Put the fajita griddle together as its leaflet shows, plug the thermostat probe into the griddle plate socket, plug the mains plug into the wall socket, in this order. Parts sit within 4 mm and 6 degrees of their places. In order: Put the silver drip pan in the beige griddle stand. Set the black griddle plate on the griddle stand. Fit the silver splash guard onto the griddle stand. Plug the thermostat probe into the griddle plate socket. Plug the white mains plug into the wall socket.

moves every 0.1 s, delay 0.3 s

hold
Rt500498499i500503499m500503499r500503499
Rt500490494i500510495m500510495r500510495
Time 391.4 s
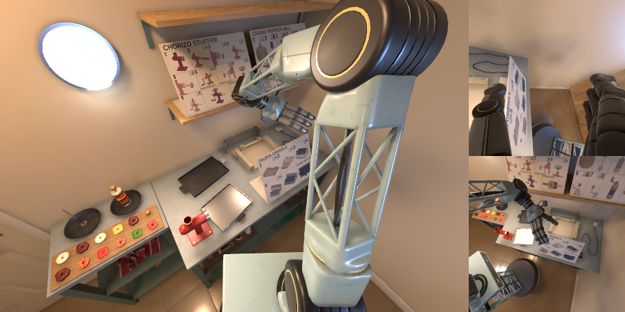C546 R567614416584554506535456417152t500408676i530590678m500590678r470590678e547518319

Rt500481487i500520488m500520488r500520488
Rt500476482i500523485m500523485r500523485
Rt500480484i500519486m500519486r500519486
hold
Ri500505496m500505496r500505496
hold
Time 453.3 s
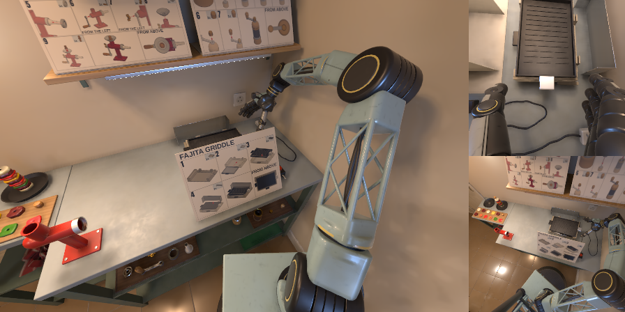C546 R523636443451586488465493593151t500412677i530587678m500586678r470586678e579541346

R447492485518503493500t500507500i500490500m500490500r500490500
R438496497518503493500t500506500i500489500m500489500r500489500
R436501508517503494500t500506500i500489500m500489500r500489500e472493494
R439505515516503495500t500507500i500489500m500489500r500489500e481503508
R446508521514502496500t500508500i500489500m500489500r500489500e484509518
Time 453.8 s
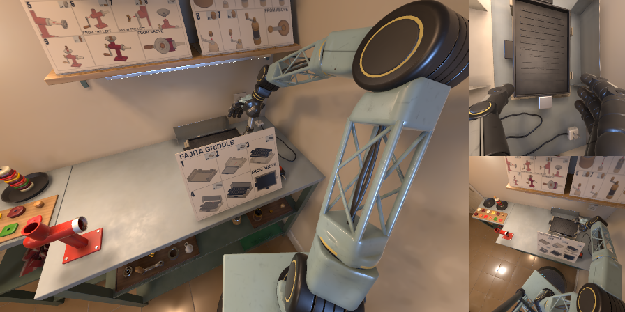C546 R503631433460590516468470590122t500424676i530570678m500570678r470570678e568522325

R451508520512502496500t500509500i500489500m500489500r500488500e479510519
R464507517509501497500t500510500i500488500m500489500r500488500e476506513
R477505513506501499500t500510500i500488500m500489500r500488500
R485504511505501499500t500510500i500488500m500488500r500489500
R487505510504501499500t500510500i500489500m500488500r500489500
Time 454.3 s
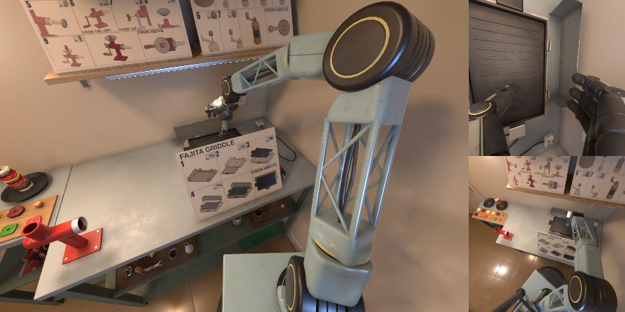C546 R476634441468587538468452582095t500435677i530553678m500553678r470552678e556523328

R487505510504501499500t500510500i500489500m500488500r500488500
R487505510504501499500t500510500i500488500m500488500r500488500
R487505510504501499500t500510500i500488500m500488500r500488500
R487505510503501499500t500511500i500489500m500494500r500495500
R488505510503501499500t500512500i500495500m500494500r500495500
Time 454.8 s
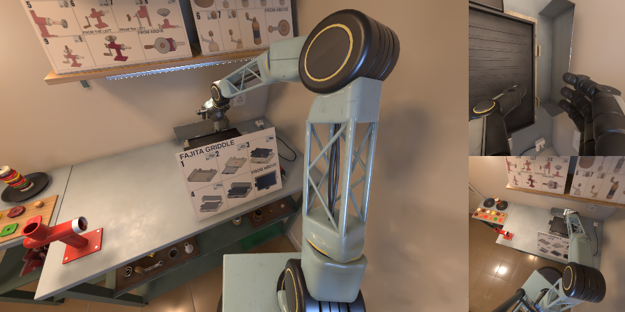C546 R468636447470584544468447579064t500448677i530536678m500536679r470535678e547525331

R488505510504500499500t500512500i500496500r500496500
R488504510504500499500t500513499
R489505511503501499500t500509499r500499500
R488506511503501499500t500510497i500495498m500494498r500494498
R488506510504501499500t500502500i500500499m500499500r500499500
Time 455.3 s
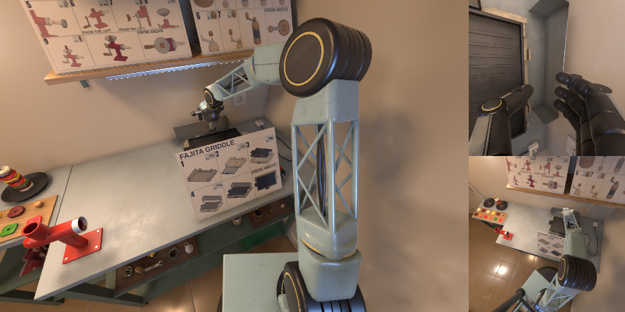C546 R462639452472582549467443576038t500464677i530524678m500525679r470525678e539527334

R489505510504501498500t500503500i500501500
R489505511503501499500t500506499i500498500m500498500r500498500
R489506511503500499500t500499500i500501501m500501500r500501500
R491505509503500499500t500500501
R495502504t500499501
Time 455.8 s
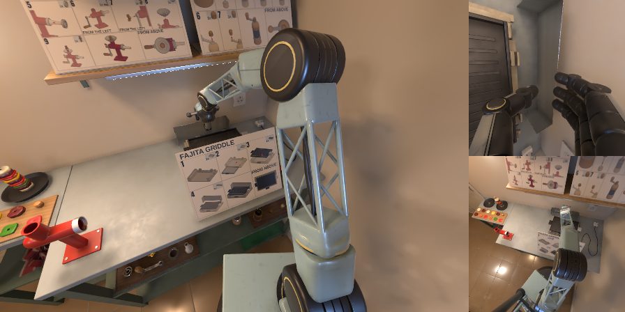C546 R456642458474580554467440573027t500473675i530523678m500523678r470522678e530530336

R498500502
Rr500501500
hold
Ri500499500m500499500r500500501
R498503504t500504500i500497500m500497500r500497500
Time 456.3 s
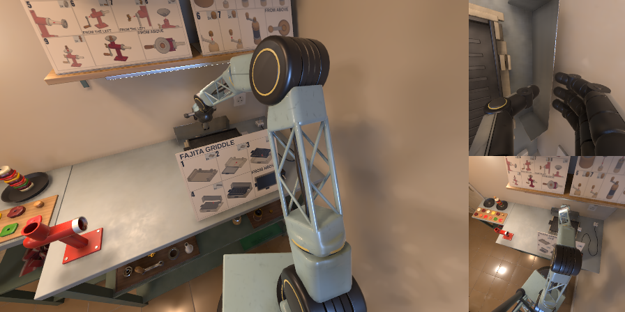C546 R453643461475579556467438571026t500474676i530523678m500523678r470523678e525532338

R496508510500501500500t500505498i500497499m500497499r500498499
R493513514t500501500i500499500m500499500r500499500
R493514515t500500501
R495514513t500506498i500496499m500497499r500496499
R497514509t500501500i500498500m500498500r500498500
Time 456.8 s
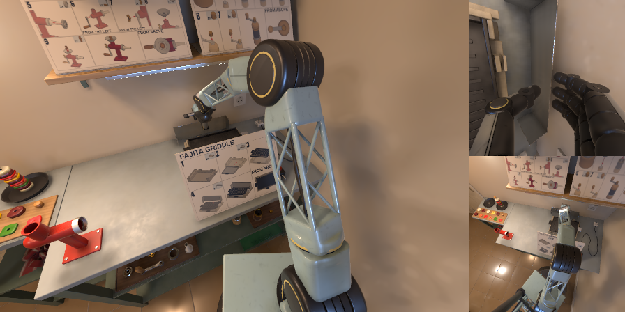C546 R451645463476579556467439572020t500477675i530521678m500521678r470521678e524534339

R498514505t500504500i500496500m500496500r500495500
R499512503i500496500m500497500
R499508502t500503501i500495500m500496500r500495500
Rt500504500i500495500m500496500r500495500
R500500500t500504500i500496500m500496500r500495500
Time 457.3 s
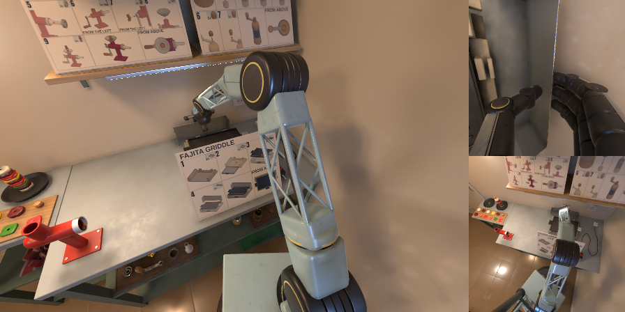C546 R449652469476579556467439572015t500480675i530518678m500518678r470518678e520540345

Rt500505500i500495500m500496500r500495500
Rt500504500i500501500m500496500r500499500
Rt500501500i500499500m500499500r500499500
Rt500513494i500492497m500493497r500492497
Rt500525487i500484493m500487494r500485493
Rt500531482i500481491m500483492r500481491
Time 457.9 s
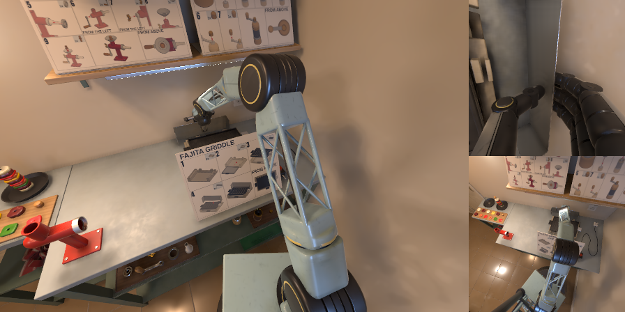C546 R449654469476579557467438572005t500485676i530513679m500513678r470513679e519541346

Rt500529483m500483492
Ri500481492r500481492
hold
Rm500483493
hold
hold
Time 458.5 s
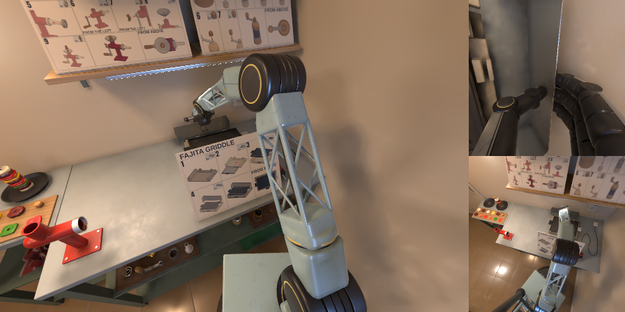C546 R449654469476579556467439572000t500489674i530511678m500511677r470511678e520541346

R503490496
R507480491
R513471489500501500500
R518469490499501499500
R524467493496502498500
R528467493495502498500
R526473485493502498500
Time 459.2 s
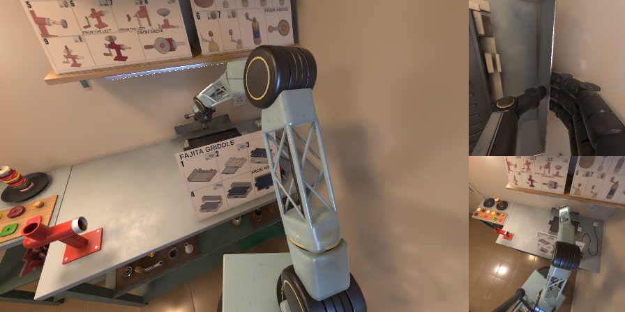C546 R452646466476579556468439572000t500489674i530508677m500509677r470508677e522537342

R522482474493501497500e521485485
R517488467493500497500
R515492467494500498500
R511497474
R507500482498500499500
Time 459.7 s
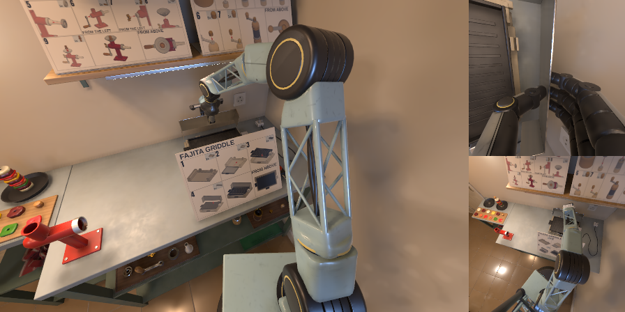C546 R464634457481585549467447578000t500489674i530508677m500509677r470508677e533529335

R504501491
hold
hold
hold
R502506497501499502500
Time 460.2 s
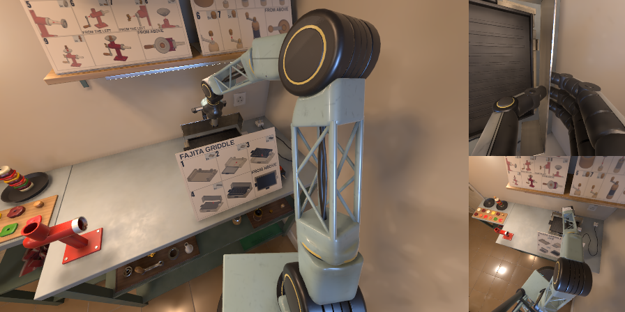C546 R469634447482587545466451581000t500489674i530508677m500509677r470508677e537524328

R504512495502499503500
R504515495502499502500
R501513498
R499510500
R499505502
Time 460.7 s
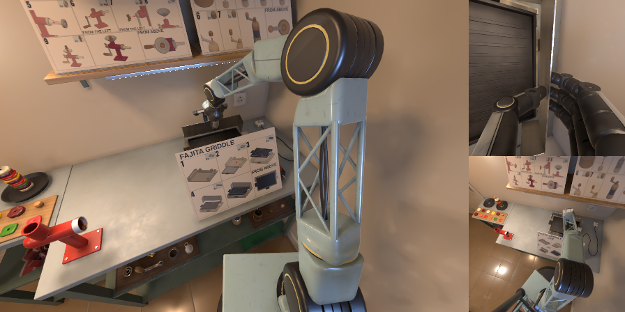C546 R469637447480586547467449580000t500489674i530508677m500509677r470508677e538523328

R499501503
R498501504
R498501507497500499500
R497500508494500498500
R497500508491500497500
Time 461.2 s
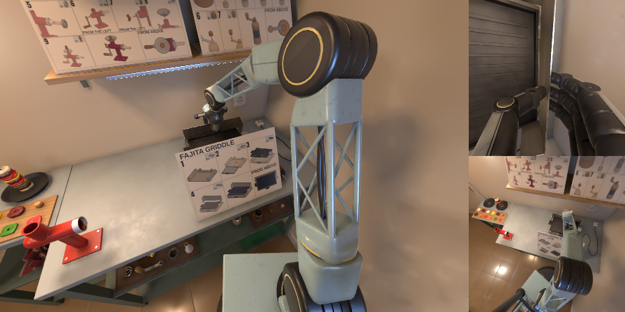C546 R469641447480586547466449579000t500489674i530508677m500509677r470508677e537524330

R497500507491500497500
R498499504494500498500
hold
hold
hold
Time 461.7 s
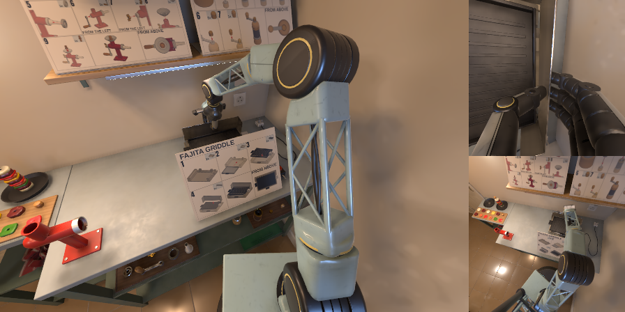C546 R468641450484592536465460585000t500489674i530508677m500509677r470508677e537530337

R499501502497500499500
R498504505495500498500
R497508507
R498509506501500500500
R499505503
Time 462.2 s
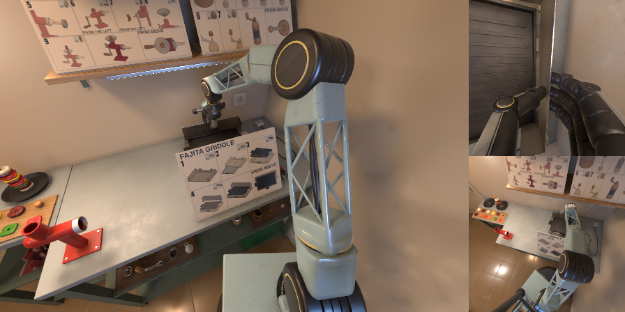C546 R467642451485593533464464586000t500489674i530508677m500509677r470508677e536531339

hold
hold
R500499500t500527485m500486493r500484492
hold
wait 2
R501499500500500500500t500514493i500491496m500493497r500492496
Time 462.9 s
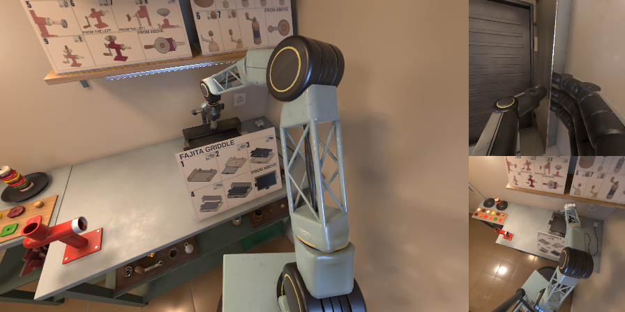C546 R467645453486593533464464586000t500489674i530509677m500509677r470509677e535534342

R501498500t500501500i500499500m500499500r500499500
Rt500499500i500501500m500501500r500501500
R500498499
R500498499t500500499i500500499m500501499r500500499
Rt500500499i500501499r500501499
R501497499503500501500t500496500i500505500m500505500r500505500
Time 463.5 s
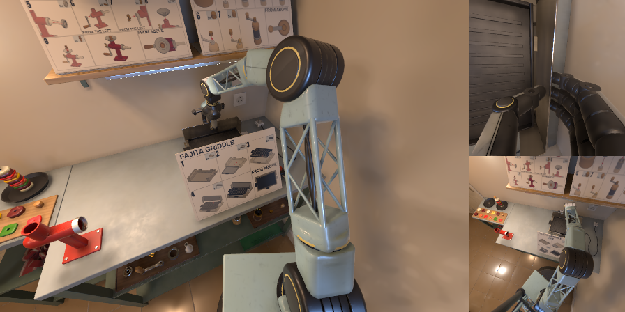C546 R467645453486594533464465586001t500487675i530511678m500511678r470510678e535534342

R501495498508500503500t500489501i500512500m500510501r500512500
R502490496513500505500t500486501i500512500m500511501r500512500
R503486494516500507500t500491501i500508500r500508501
R505481489517500507500t500497501
R508476481517500507500
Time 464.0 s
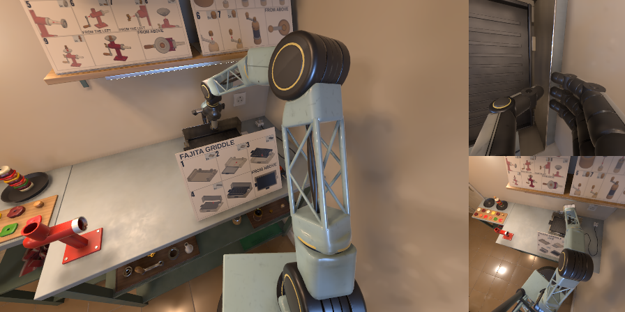C546 R467643453483591539465458583014t500480675i530518678m500518677r470518677e535532339

R508476477513500505500
R509480479509500504500
R506489487
R503496494
hold
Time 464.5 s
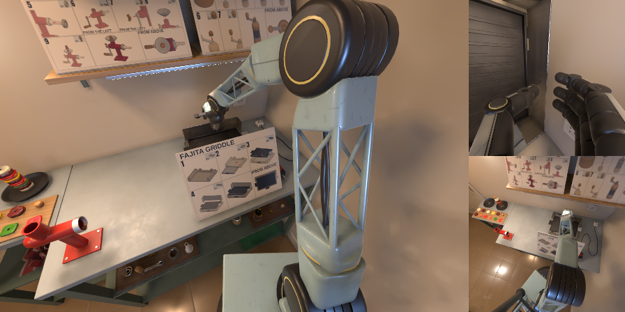C546 R469632446474575561471434569025t500475676i530523678m500523678r470524678e535519321

R500500500
hold
Rt500499500i500501501m500501500r500501500
Rt500490503i500516504m500510503r500515503
Rt500468507i500550504m500531506r500547504
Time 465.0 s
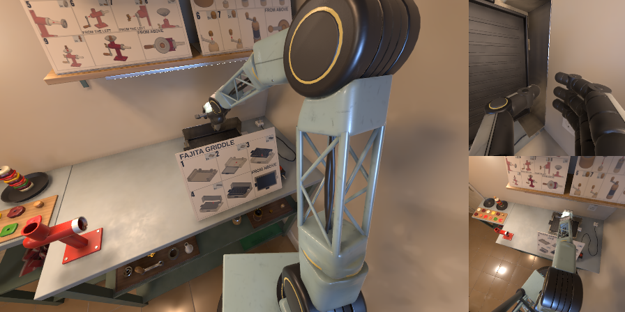C546 R471630443473573562471432568025t500475676i530523678m500523678r470524678e535516315

Rt500447504i500580491m500550504r500576493
Rt500444497i500580477m500553497r500580478
Rt500460494m500539494r500556475
Rt500477493i500523484
Rt500489496i500510492r500511491
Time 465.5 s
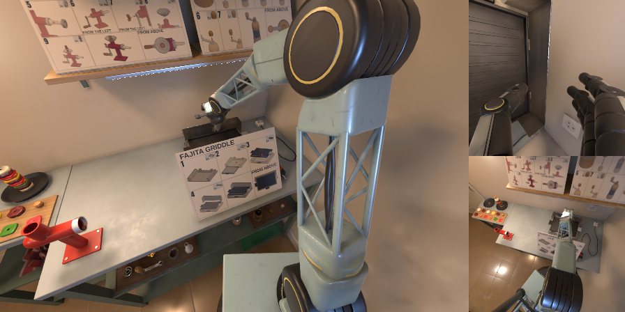C546 R471630443473574562471432568100t500439683i530586680m500562684r470583680e535516315

Rt500495498m500502499
R502500499500501500500t500500499m500499499
R511503498498504500500t500505500m500495500
R523506496495509499500t500508500m500492500
R541511494491516498500t500509500m500490500
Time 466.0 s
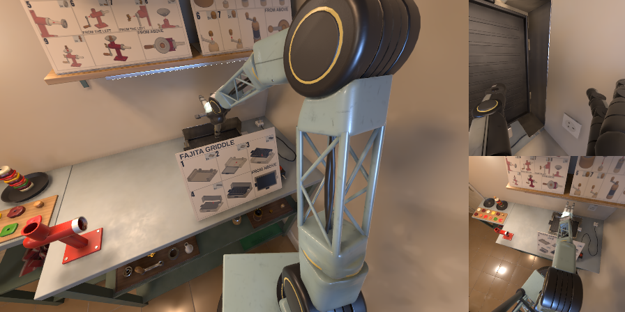C546 R471630443473574562471432568152t500407676i530625657m500590678r470624658e535516315

R552514492488521498500t500510499m500490499
R560515491486524498500t500509499m500490499
R563514491485526497500t500507500m500490500e506501504
R564513490484527497500t500506500m500490500e506503508
R563513489483528497500t500506500m500489500
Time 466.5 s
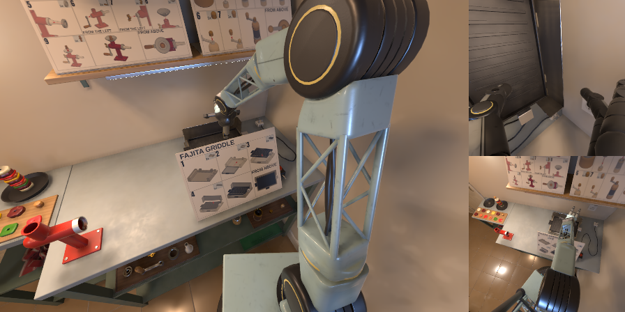C546 R489635440489582557488442581133t500420676i530625657m500576678r470624658e534515313

R562514488482529497500t500507499m500489500
R561514485482530496500t500508499m500488500
R559514482482530496500t500508499m500488500
R554514478482530497500t500508500m500488500
R547515476483528497500t500509500m500489500
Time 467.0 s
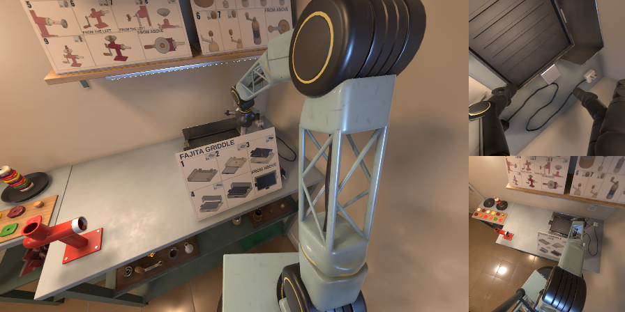C546 R521642434514594531529467590107t500430676i530625657m500560678r470623658e537517316

R539515475484525497500t500509500m500489500
R530513475487520497500t500510500m500495500
R523511477489517498500t500510500m500495500
R519511477490516498500t500509500m500496500
R518512476490516498500t500510500
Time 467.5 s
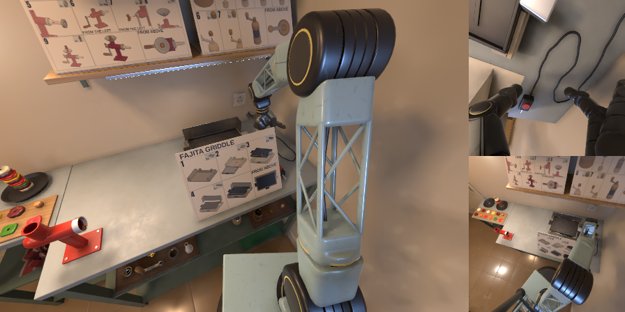C546 R545649422524597494568488573078t500442676i530625657m500543678r470623658e538522326

R517513474490515499500t500511500
R515512473491514499500t500508499i500498501m500487497r500499500
R512511476492512499500t500501500i500499500m500499500r500501499
R508509482494509499500t500501500i500501499r500502498
R505505490t500502500r500503497
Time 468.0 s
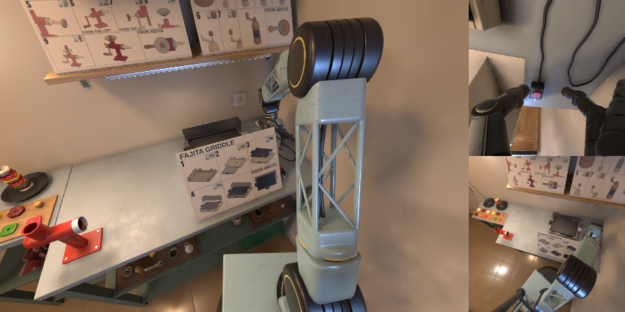C546 R554655409521594472585496553060t500456676i530625657m500539678r470623658e540526332

Rt500502500r500505496
R500500499499500500500
Rm500501500r500504496
R500500500r500501499
R500503497
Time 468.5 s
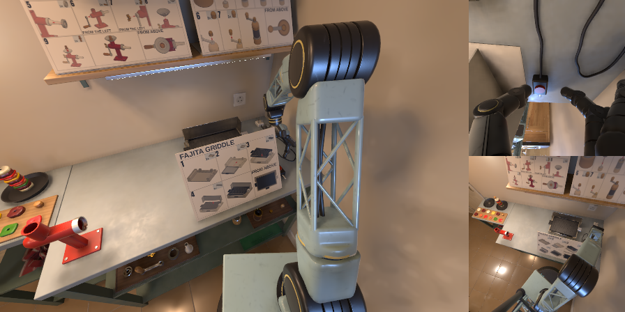C546 R557658402519591464590498544056t500458676i530625656m500538678r470623659e541527334

R499508491
R499513486
R498515484
R499516485
R500515488
